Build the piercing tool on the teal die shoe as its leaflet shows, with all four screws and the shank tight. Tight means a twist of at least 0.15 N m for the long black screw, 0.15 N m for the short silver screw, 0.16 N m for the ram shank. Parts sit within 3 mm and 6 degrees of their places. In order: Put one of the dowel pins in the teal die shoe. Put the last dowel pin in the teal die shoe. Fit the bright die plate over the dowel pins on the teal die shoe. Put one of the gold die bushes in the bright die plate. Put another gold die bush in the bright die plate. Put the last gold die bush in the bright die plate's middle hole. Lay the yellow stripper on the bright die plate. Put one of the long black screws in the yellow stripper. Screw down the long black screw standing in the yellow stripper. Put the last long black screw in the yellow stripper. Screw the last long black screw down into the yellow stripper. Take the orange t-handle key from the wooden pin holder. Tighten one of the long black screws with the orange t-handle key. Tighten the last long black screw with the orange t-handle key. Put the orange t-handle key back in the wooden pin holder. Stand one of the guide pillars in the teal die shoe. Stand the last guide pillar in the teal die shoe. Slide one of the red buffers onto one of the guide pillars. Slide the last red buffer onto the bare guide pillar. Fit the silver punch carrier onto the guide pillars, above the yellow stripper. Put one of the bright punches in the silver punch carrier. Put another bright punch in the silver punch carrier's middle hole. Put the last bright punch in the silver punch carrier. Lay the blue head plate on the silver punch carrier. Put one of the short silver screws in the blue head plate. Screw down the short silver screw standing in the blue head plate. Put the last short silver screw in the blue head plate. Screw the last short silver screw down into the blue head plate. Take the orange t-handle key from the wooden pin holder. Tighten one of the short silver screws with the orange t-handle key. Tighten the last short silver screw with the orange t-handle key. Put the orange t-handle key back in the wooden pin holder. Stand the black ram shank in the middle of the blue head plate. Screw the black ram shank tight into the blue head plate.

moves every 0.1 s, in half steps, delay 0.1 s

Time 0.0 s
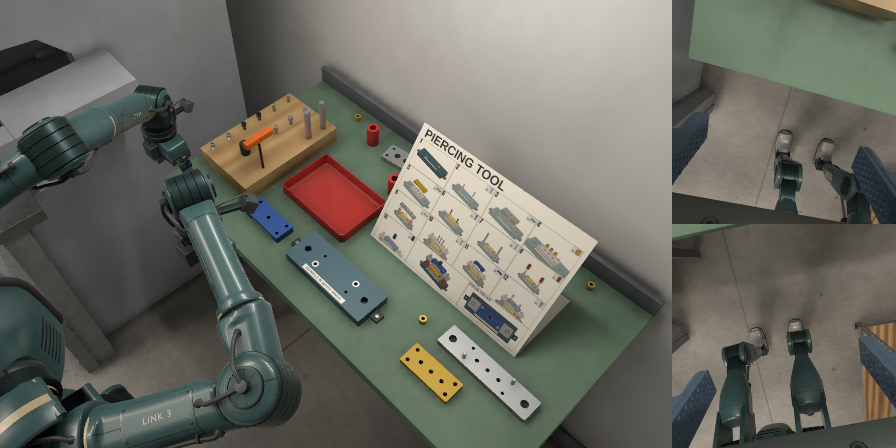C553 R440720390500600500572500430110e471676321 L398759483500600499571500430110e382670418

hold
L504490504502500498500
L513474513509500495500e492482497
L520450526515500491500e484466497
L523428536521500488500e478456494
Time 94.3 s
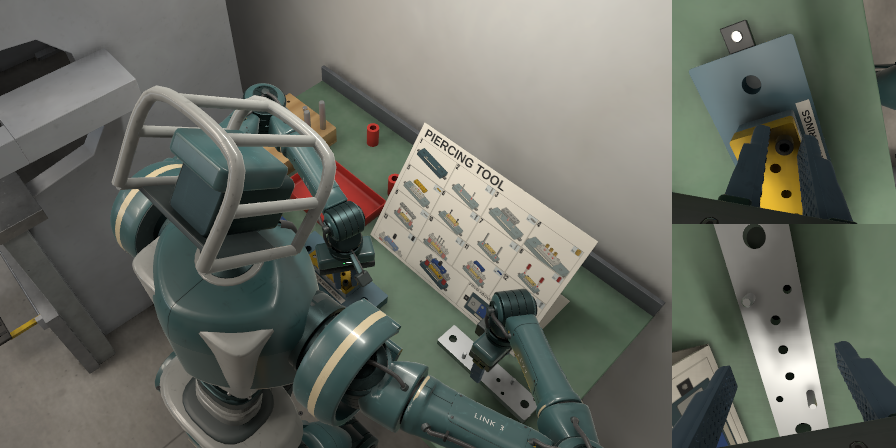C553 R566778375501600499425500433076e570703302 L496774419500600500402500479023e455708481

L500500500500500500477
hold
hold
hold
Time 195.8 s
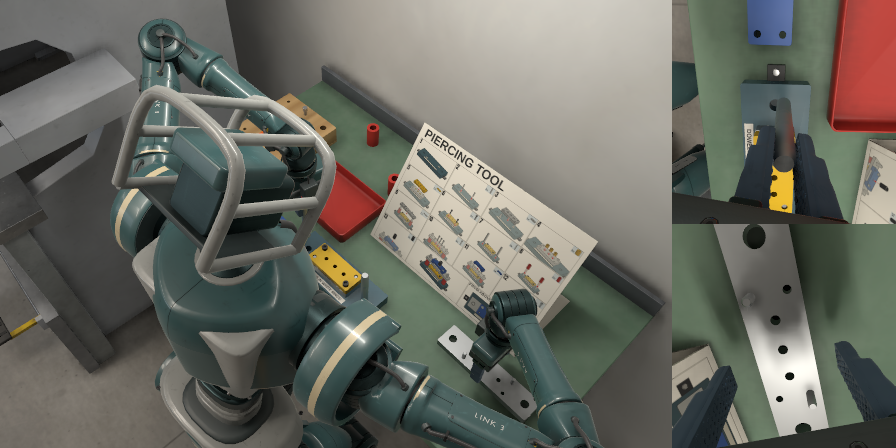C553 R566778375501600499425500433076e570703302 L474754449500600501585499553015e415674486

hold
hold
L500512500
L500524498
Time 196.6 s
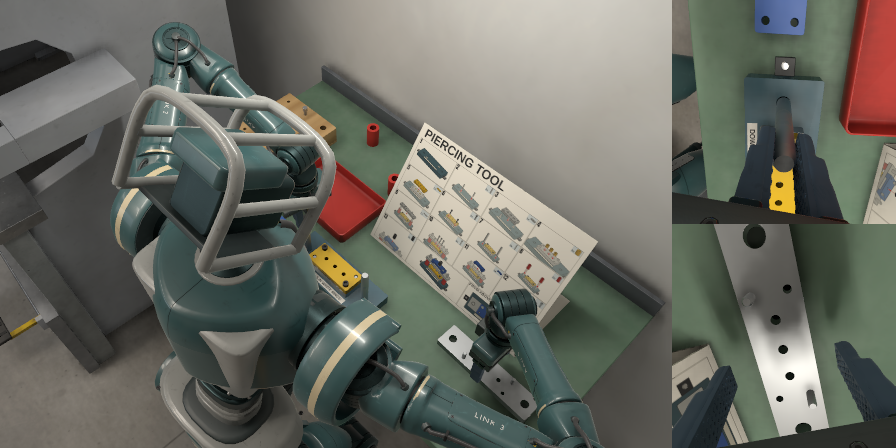C553 R566778375501600499425500433076e570703302 L474761447500600500584500554015e418677487

L500500500
hold
L500500500
L500508500
L500516500e508502501
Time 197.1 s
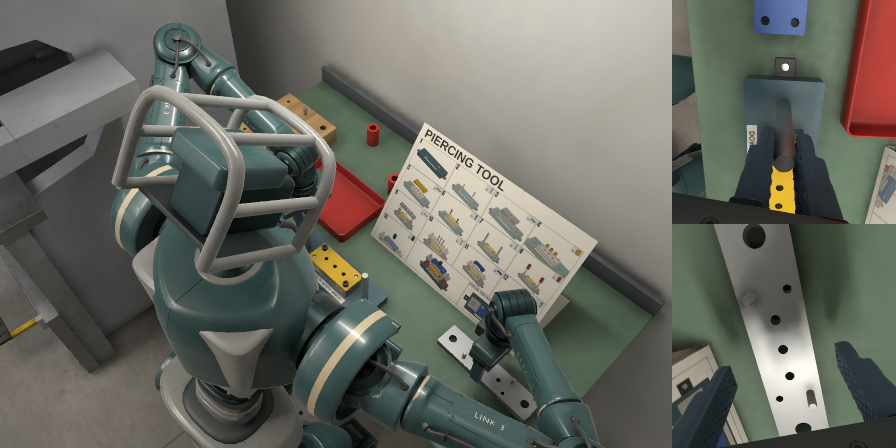C553 R566778375501600500425500433076e570703302 L474762447500600500584499554015e418678487

L500518500
L500514500
L500508500
hold
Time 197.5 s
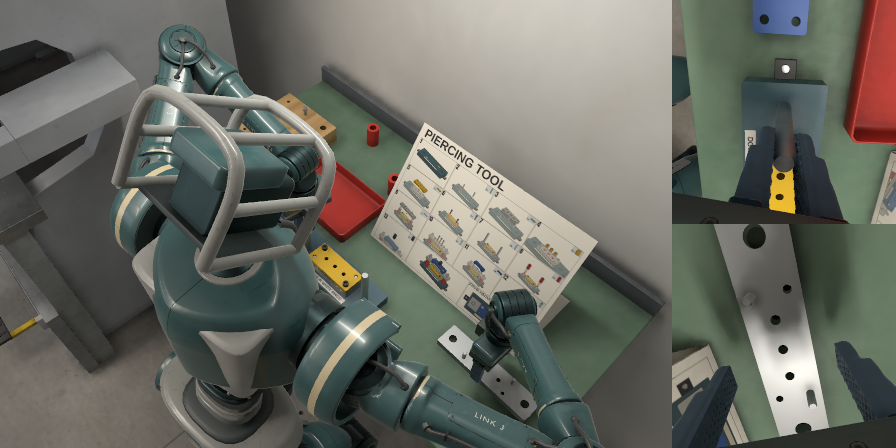C553 R566778375501600500425500433076e570703302 L474765447500600500584499554015e420678488

hold
L500504500500500500513
hold
hold
hold
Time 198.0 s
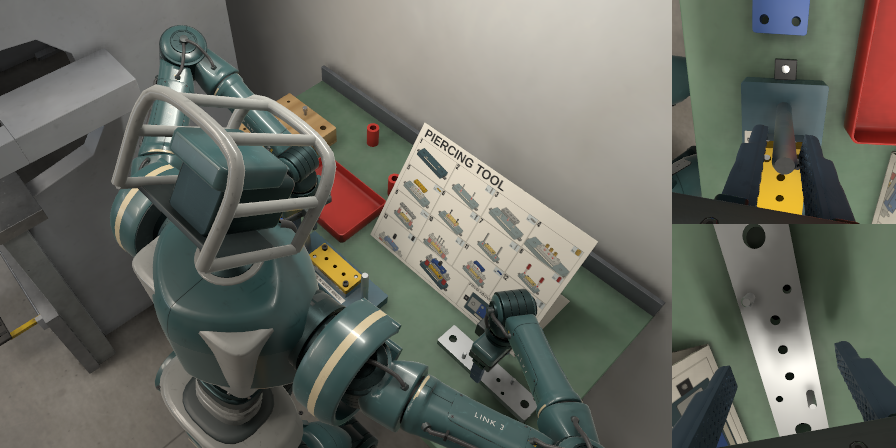C553 R566778375501600499425500433076e570703302 L474765447500600500584499554028e420679488

L500490500
L500472500
L500460502
L501454506500502500500
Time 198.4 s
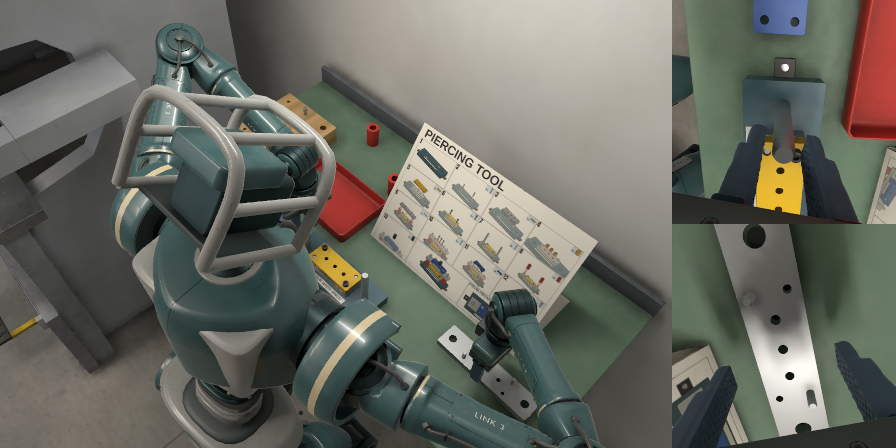C553 R566778375501600500425500433076e570703302 L474760447500600500584499554028e417676487

L510458527502506502500
L525470559504512504500
L537484582506518505528e498498500
L540496594508522503500e506502501
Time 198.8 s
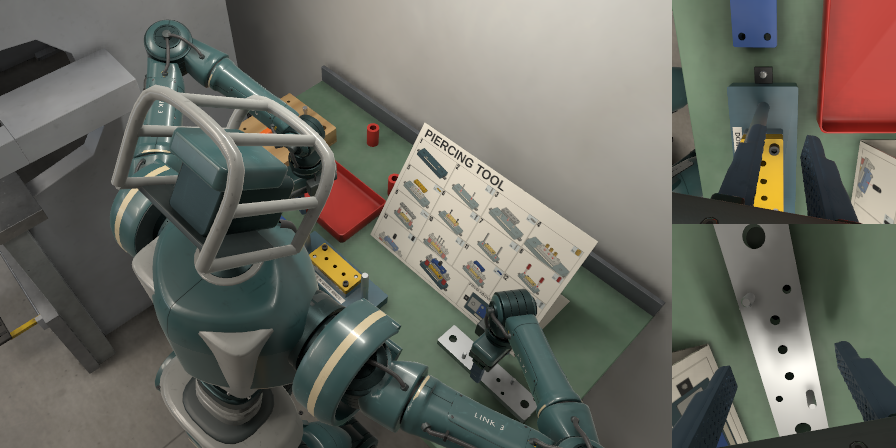C553 R566778375501600499425500433076e570703302 L479753459498600503589500546031e415675486

L541504598508522503500e514508503
L541510600508522503500
L543512600510522503500
L543514598510522503500
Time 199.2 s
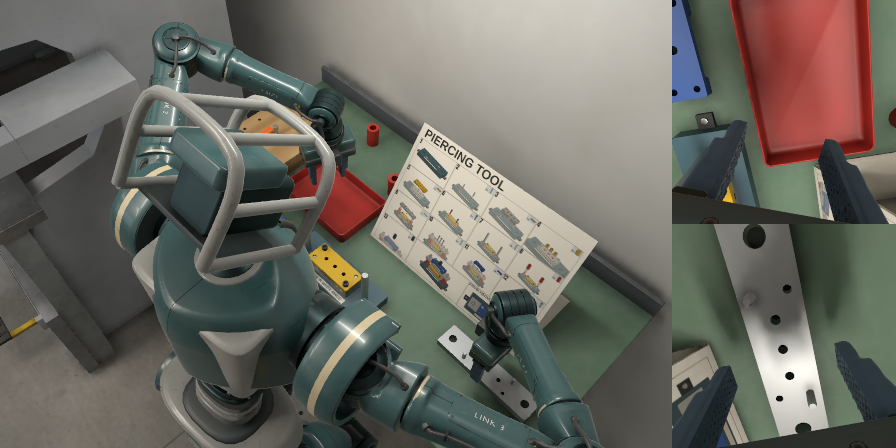C553 R566777375501600500425500433076e570703302 L488755481497600509595500531056e419678487

L543514598510522501500
L543516598510522501500e538518502
L543518598510522501500e542518500
L545520599510522501500e544524498
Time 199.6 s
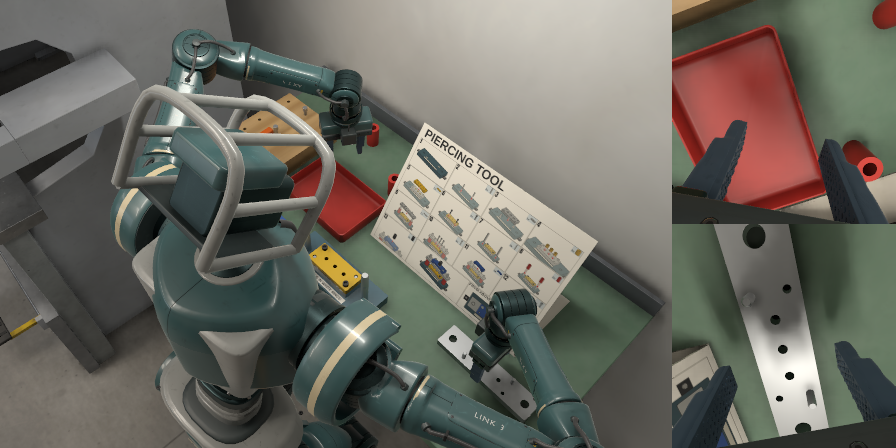C553 R566777375501600500425500433076e570703302 L498758503497599515599500514056e428682488

L543522598510522501500e549528496
L543522598510522499500
L543522596510522499500
L544526592510520499500
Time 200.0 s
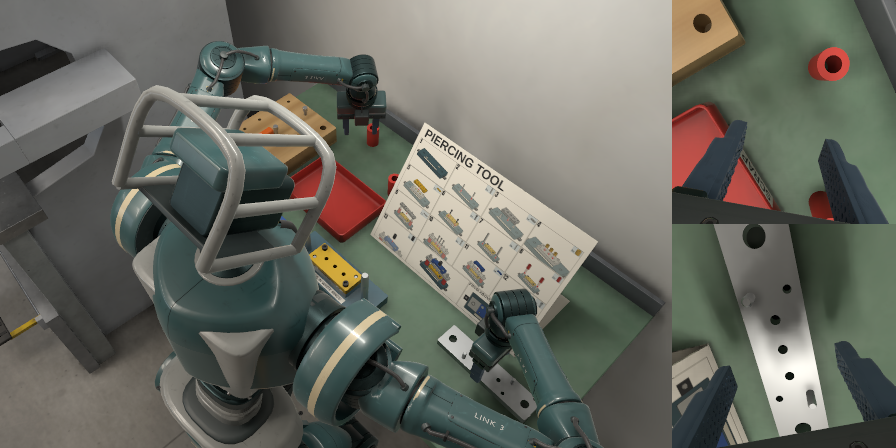C553 R566777375501600499425500433076e570703302 L507763524500598522600501498056e439690487

L537526578508518499500
L527522555506514499500
L517514532
L509506513504502498500
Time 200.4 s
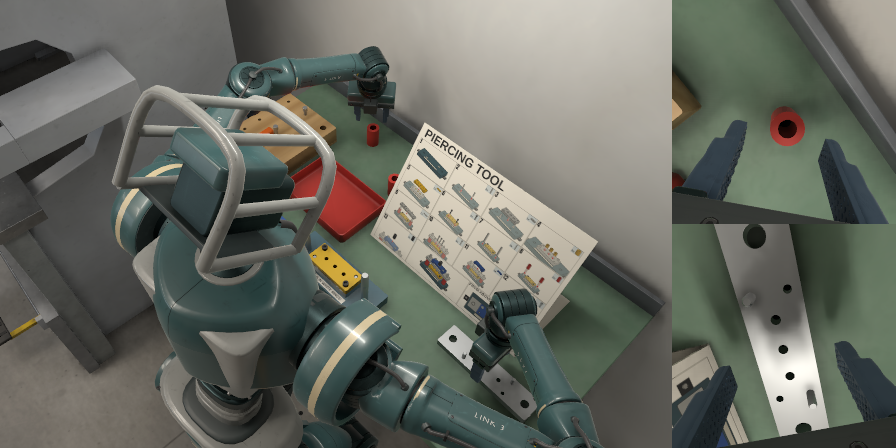C553 R566778375501600499425500433076e570703302 L513768537502597525599500488056e449699484

L504502502
hold
hold
L500518500500500500494
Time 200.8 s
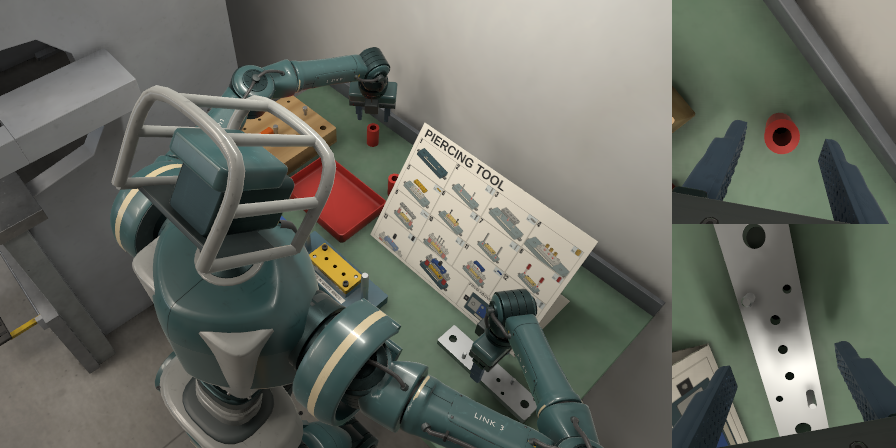C553 R566778375501600500425500433076e570703302 L513768537503596526599500488056e449699484

L502536500
L502542500
L500540500
L500538500
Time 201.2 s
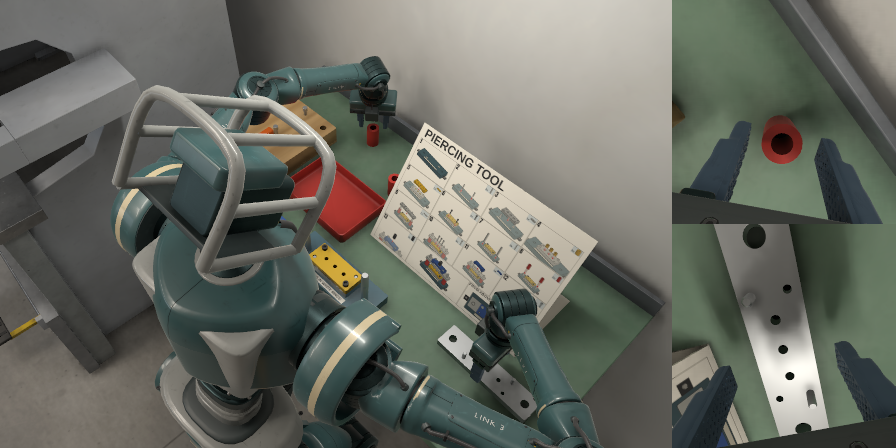C553 R566778375501600499425500433076e570703302 L513776537503597526599500488050e451704483

L500534500
L500520500
hold
hold
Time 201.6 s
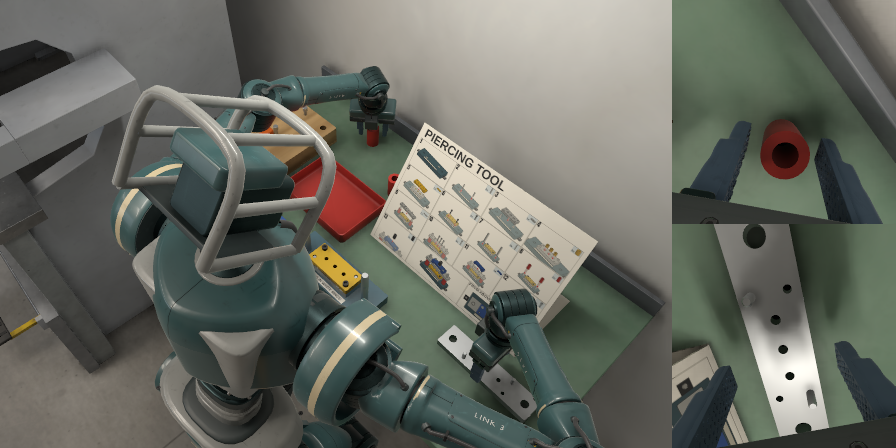C553 R566778375501600500425500433076e570703302 L513781537503596526599500488050e452707482

L500500500500500500460
L500500500500500500460
L500500500500500500460
L500500500500500500460
hold
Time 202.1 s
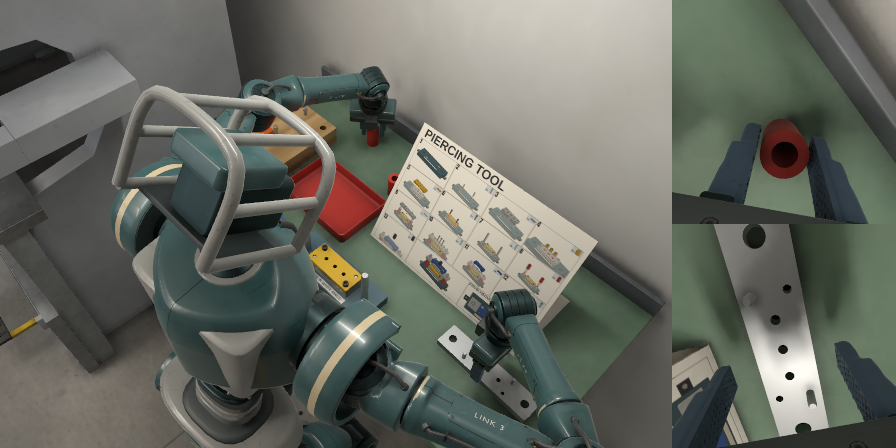C553 R566778375501600499425500433076e570703302 L513781537503596526599500488030e452707482

hold
L500498498
L498482498
L497462494500498500500
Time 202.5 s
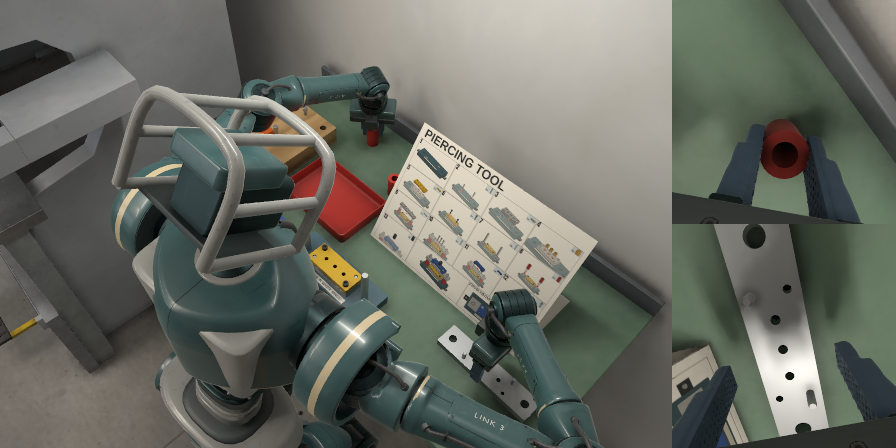C553 R566778375501600499425500433076e570703302 L513780537503596526599500488030e451706483

L488446475500492500500
L478440452498486500500
L470440435498484500500
L465448422500482500500e445436511
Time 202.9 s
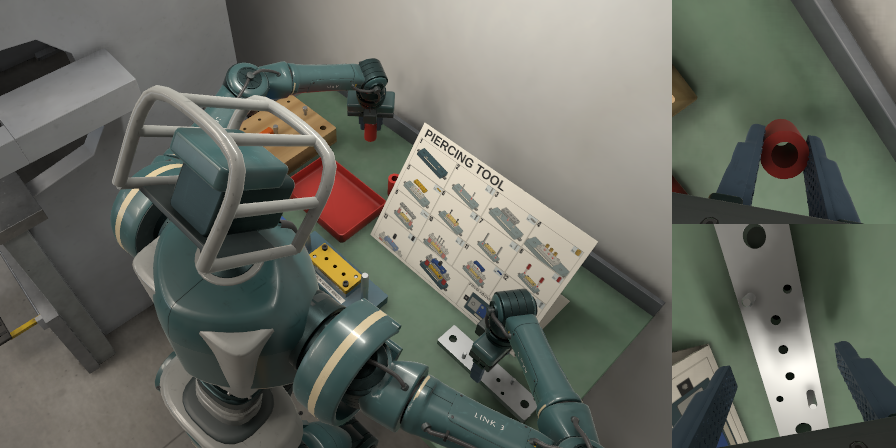C553 R566778375501600499425500433076e570703302 L510768530502596526600500495030e441693487

L462456416500480500500e451438504
L460460412498480500500
L460464410498480502500
L460468410498480502500
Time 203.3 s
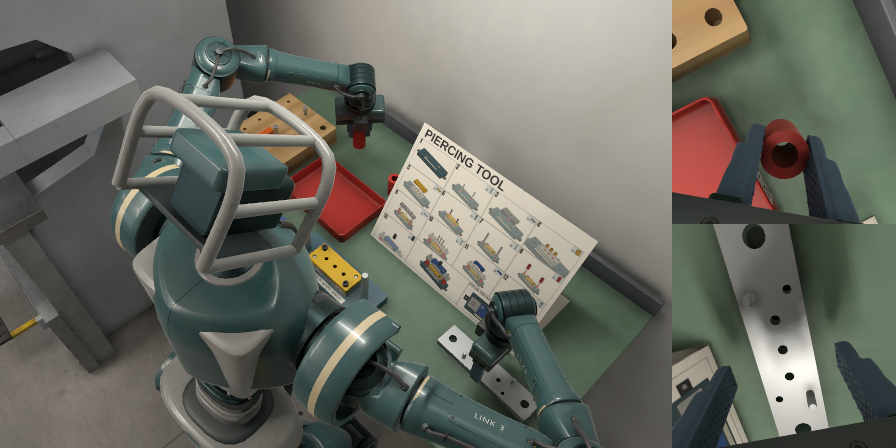C553 R566778375501600499425500433076e570703302 L502758511498596527600499509030e431681487

L460472410498480500500
L460472408498480500500
L460474408498480502500
L460476408498478502500e489466489
